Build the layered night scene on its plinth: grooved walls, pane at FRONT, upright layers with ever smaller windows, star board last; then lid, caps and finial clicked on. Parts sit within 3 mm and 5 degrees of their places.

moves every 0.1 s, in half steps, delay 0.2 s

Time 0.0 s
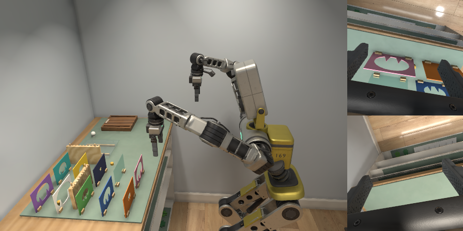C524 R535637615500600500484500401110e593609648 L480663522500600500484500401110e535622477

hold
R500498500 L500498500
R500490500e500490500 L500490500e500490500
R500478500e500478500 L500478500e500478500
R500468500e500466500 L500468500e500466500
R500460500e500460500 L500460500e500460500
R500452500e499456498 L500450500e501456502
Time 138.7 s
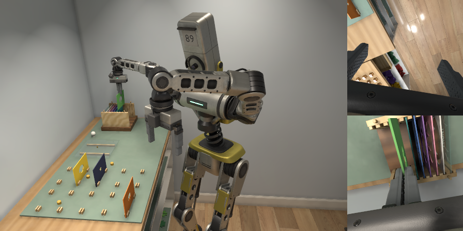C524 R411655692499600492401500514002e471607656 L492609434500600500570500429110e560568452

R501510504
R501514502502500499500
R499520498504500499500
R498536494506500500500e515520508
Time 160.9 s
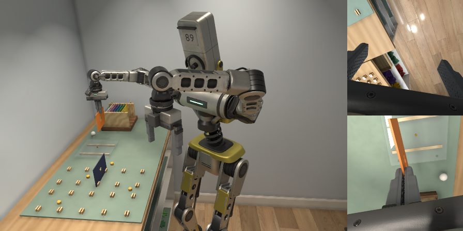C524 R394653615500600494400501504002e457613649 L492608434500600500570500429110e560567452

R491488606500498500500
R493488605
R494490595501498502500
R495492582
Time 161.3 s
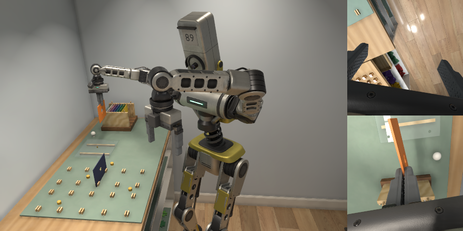C524 R391651638500600493400501503002e460613652 L492609434500600500570500429110e560567452

R495494559500498500500
R496496538
R499498519
R500498506e498506499
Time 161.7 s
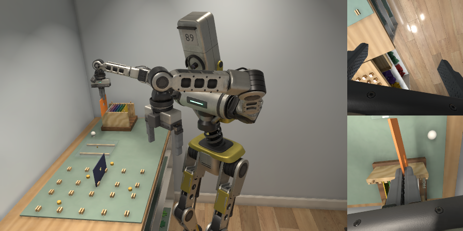C524 R390649656500600492400500502002e460612651 L492609434500600500570500429110e560567452

hold
hold
B499500499
B490500491
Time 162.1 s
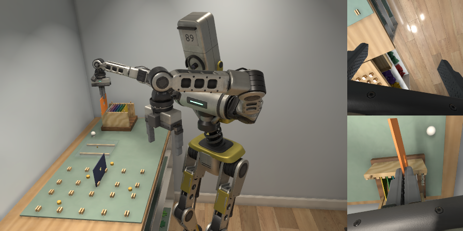C524 R390649659500600492400500501002e459612651 L492609434500600500570500429110e560568452

B475501477
R506500507 B461501464
L504494507 B456501460
L501498504 B462501465
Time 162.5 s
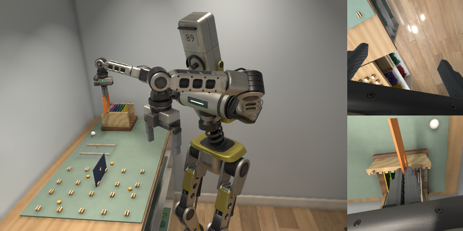C524 R396649665500600493400501504002e465612656 L491609438500600500568500427110e560568455

B476501478
hold
R494500493 L498504492
hold
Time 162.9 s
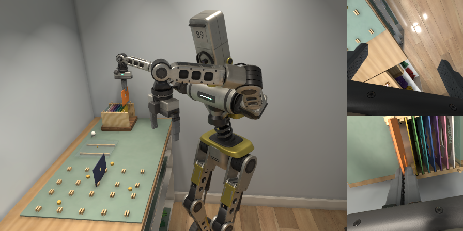C524 R421649692499600492401500515002e487612675 L492608456500600500560500420110e561568464

hold
hold
hold
hold
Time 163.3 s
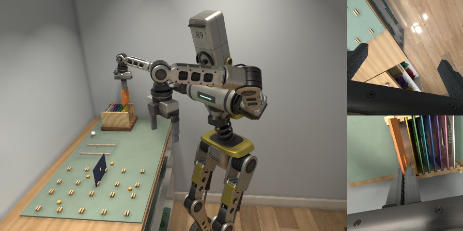C524 R420649691499600493401500514002e487612674 L491609455500600500560500420110e562568464

hold
hold
R498508499
R497518497
R498520499
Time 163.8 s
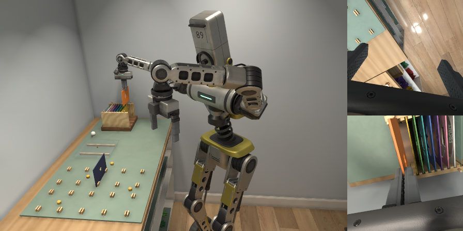C524 R420649691499600493401500514002e487612674 L491609455500600500560500420110e562568464

R498518499
R500518500
R500520500
R500518500
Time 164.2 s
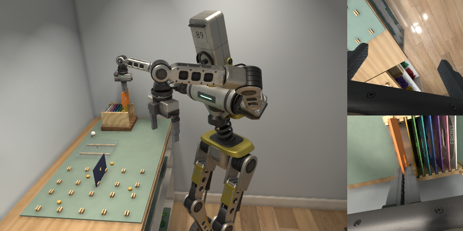C524 R419652691499600493401500514002e487613674 L491609455500600500560500420110e562568464

R500514500
R501510502
R501510504
R501514502502500499500
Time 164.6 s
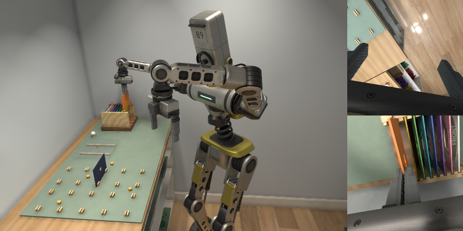C524 R419656691499600493401500514002e488613675 L491609455500600500560500420110e562568464

R500520500504500499500
R499536496506500498500
R498554494508500500500
R500568492508500500500
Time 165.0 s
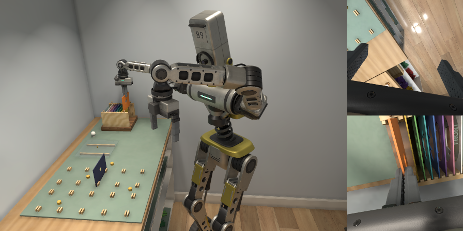C524 R419659691499600494401500514002e489613675 L491609455500600500560500420110e562568464

R500574494e502512501 Le500500500
R499570498502500499500
R499558498
R500540500
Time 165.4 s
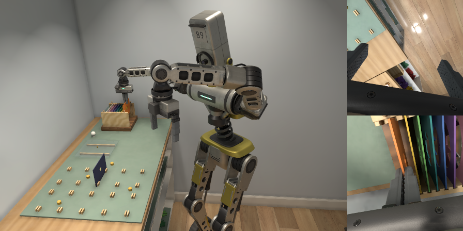C524 R419673690500600499401500514002e490614675 L491609455500600500560500420110e562568464

R500526500
R500512500
hold
hold
